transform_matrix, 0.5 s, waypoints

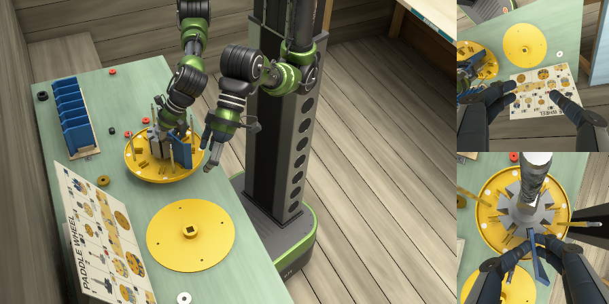R 344 -8 164, -12 -24 -96, -99 -2 13, 1, tips 0 -9 145, 12 9 147, -12 9 146. L 445 301 391, 26 -23 -94, 64 77 0, 52, tips 0 35 145, 12 -34 146, -12 -34 147. Base. Camera 932 955 1230, -45 -54 -71, -76 65 -1
right matrix: 0.054 -0.991 -0.121 0.344 -0.970 -0.023 -0.241 -0.008 0.236 0.130 -0.963 0.164; gripper: 0.001; thumb: 0.000 -0.009 0.145; index: 0.012 0.009 0.147; middle: -0.012 0.009 0.146
left matrix: -0.718 0.644 0.264 0.445 0.603 0.765 -0.226 0.301 -0.348 -0.003 -0.938 0.391; gripper: 0.052; thumb: 0.000 0.035 0.145; index: 0.012 -0.034 0.146; middle: -0.012 -0.034 0.147
base: 0.000 0.000 0.000

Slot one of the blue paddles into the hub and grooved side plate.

right matrix: 0.053 -0.991 -0.120 0.344 -0.971 -0.023 -0.239 -0.008 0.234 0.129 -0.964 0.162; gripper: 0.006; thumb: 0.000 -0.012 0.146; index: 0.012 0.012 0.147; middle: -0.012 0.012 0.147
left matrix: -0.718 0.644 0.264 0.445 0.603 0.765 -0.225 0.301 -0.347 -0.002 -0.938 0.391; thumb: 0.000 0.035 0.146; index: 0.012 -0.035 0.146
